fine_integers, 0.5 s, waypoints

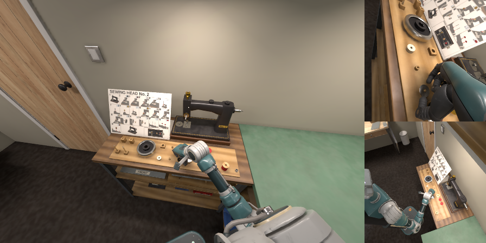R 460 -142 17, 0 0 -100, 94 35 0, 19, tips 17 23 106, 17 71 107, 6 43 74, -10 41 66, -22 39 59. Base. Head -21 44. Camera 129 -32 654, 68 -25 -69, -35 -94 0
46030,-14211,1718,-17863,-25822,59,1913,1652,2297,10616,1681,7072,10737,602,4349,7399,-1015,4061,6561,-2155,3903,5929,0,0,0,-3602,7619

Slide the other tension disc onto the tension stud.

46038,-14220,1517,-17868,-25829,60,961,1772,2782,10619,1753,6216,10740,654,4351,7454,-1020,4067,6532,-2141,3904,6030,-15,-4,-2,-3600,7619
